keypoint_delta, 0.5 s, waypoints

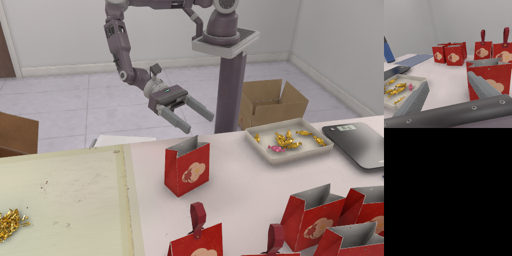R 33 468 742, 72 20 -66, -66 -6 -75, 89. Camera 581, 2 55 84, 100 -3 0

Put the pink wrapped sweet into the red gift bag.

R617458505455582545563587613
